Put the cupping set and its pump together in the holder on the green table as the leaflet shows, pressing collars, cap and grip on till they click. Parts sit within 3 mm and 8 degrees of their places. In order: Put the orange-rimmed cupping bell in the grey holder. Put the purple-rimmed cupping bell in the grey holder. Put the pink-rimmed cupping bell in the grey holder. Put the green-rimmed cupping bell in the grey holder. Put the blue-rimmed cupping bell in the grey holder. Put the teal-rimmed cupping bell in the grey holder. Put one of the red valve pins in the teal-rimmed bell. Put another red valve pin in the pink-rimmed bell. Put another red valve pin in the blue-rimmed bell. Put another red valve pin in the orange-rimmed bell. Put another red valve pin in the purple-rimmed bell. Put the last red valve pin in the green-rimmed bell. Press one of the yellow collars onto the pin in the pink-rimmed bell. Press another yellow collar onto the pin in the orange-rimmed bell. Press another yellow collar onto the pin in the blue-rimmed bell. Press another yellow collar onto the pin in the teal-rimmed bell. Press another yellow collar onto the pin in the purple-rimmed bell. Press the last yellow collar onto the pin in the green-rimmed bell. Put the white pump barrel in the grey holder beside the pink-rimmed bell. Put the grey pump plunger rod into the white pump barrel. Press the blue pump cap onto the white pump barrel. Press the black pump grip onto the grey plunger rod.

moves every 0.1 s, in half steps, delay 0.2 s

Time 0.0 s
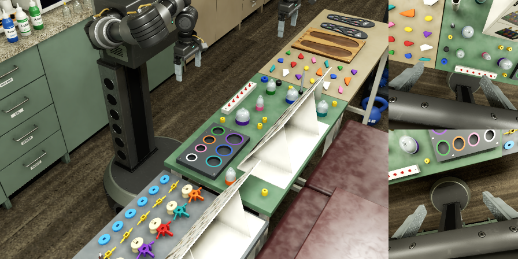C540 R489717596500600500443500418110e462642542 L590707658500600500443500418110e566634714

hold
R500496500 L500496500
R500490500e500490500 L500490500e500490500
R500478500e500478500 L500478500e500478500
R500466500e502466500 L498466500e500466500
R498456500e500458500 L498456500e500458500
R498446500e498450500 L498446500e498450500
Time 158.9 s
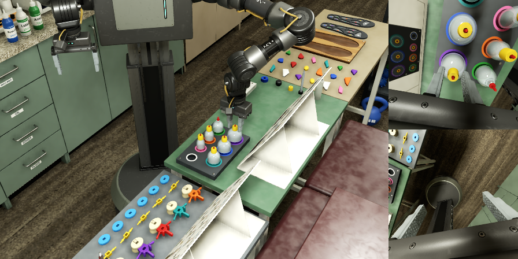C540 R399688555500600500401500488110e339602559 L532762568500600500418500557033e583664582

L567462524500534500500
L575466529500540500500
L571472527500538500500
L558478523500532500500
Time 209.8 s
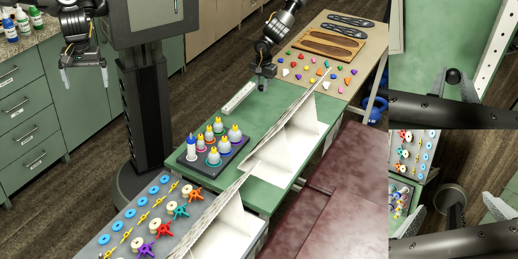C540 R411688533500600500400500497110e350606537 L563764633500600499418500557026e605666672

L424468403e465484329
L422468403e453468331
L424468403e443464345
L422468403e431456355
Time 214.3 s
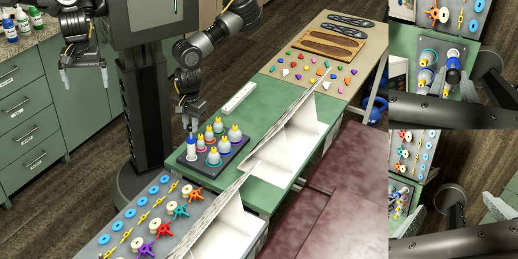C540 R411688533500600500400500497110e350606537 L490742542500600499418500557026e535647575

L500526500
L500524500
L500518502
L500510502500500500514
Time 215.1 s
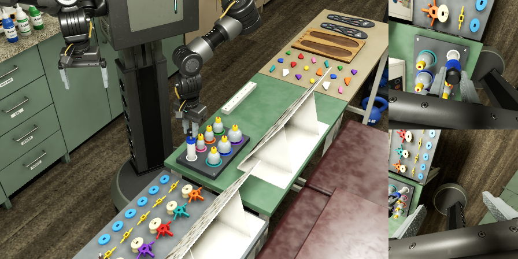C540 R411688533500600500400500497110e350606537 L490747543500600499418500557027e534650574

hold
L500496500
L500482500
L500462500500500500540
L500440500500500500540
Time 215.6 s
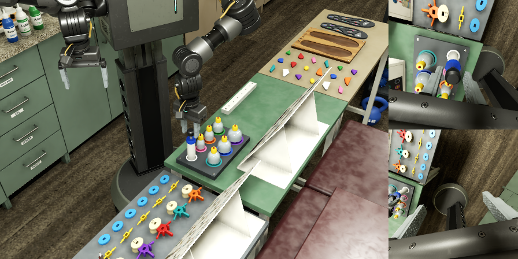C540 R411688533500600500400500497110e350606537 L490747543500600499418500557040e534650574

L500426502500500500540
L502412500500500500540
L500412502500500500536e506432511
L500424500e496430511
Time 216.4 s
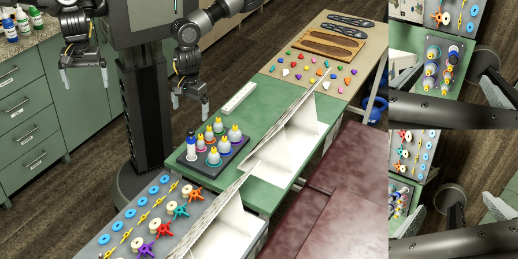C540 R411688533500600500400500497110e350606537 L490723542500600499418501557110e536631577

hold
L500500500
hold
hold
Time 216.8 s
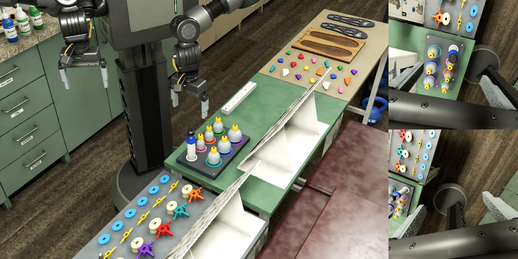C540 R411688533500600500400500497110e350606537 L490721542500600499418500557110e535629578

hold
hold
hold
hold
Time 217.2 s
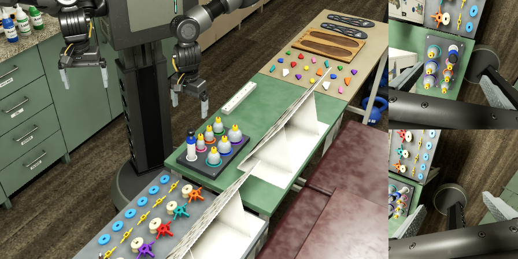C540 R410688533500600500400500497110e350606537 L490721543500600499418500557110e535629577

hold
hold
hold
hold
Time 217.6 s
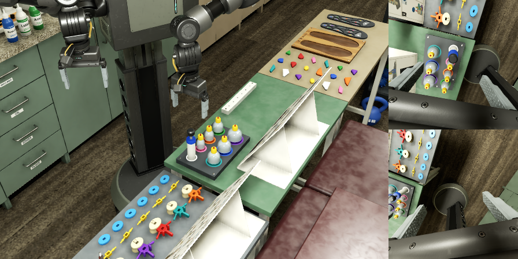C540 R411688533500600500400500497110e350606537 L490721543500600499418500557110e535629577

hold
hold
hold
hold
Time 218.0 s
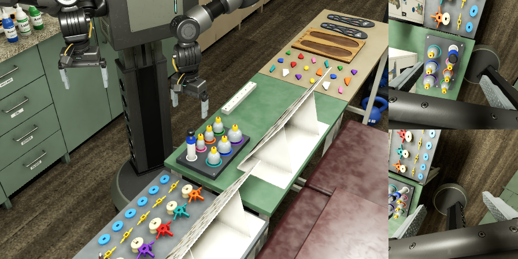C540 R411688533500600500400500497110e350606537 L490721543500600499418500557110e535629577

done
